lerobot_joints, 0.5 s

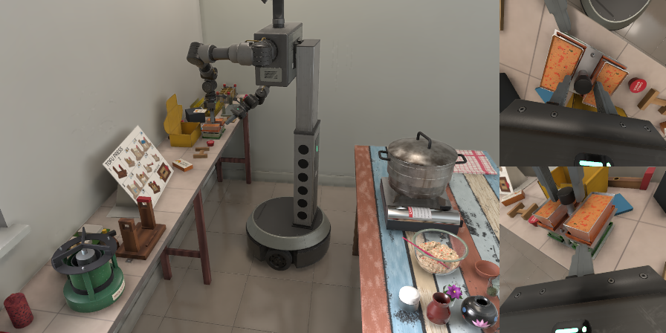R joints 27 38 -92 106 22 -25 -143, 412 -63 853, 59 64 -50, 73 -68 0, 0. L joints 90 -6 -131 86 -49 2 -156, 473 18 905, 0 0 -100, -36 93 0, 44. Torso joints 876. Base. Camera -538 2156 1794, 30 -83 -46, -95 -32 -4
{"right_j1.pos": 26.6, "right_j2.pos": 37.7, "right_j3.pos": -92.4, "right_j4.pos": 106.1, "right_j5.pos": 22.2, "right_j6.pos": -24.7, "right_j7.pos": -142.7, "right_grip.pos": 0, "left_j1.pos": 89.9, "left_j2.pos": -6.2, "left_j3.pos": -130.7, "left_j4.pos": 86.2, "left_j5.pos": -49.4, "left_j6.pos": 2.5, "left_j7.pos": -155.8, "left_grip.pos": 40, "t1.pos": 875.6, "forward.pos": 0.0, "left.pos": 0.0, "turn_left.pos": 0.0}

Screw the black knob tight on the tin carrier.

{"right_j1.pos": 26.6, "right_j2.pos": 37.7, "right_j3.pos": -92.4, "right_j4.pos": 106.1, "right_j5.pos": 22.2, "right_j6.pos": -24.8, "right_j7.pos": -142.7, "right_grip.pos": 1, "left_j1.pos": 85.6, "left_j2.pos": -3.1, "left_j3.pos": -122.4, "left_j4.pos": 84.9, "left_j5.pos": -57.6, "left_j6.pos": -1.7, "left_j7.pos": -117.7, "left_grip.pos": 40, "t1.pos": 875.5, "forward.pos": 0.2, "left.pos": 0.0, "turn_left.pos": 0.0}
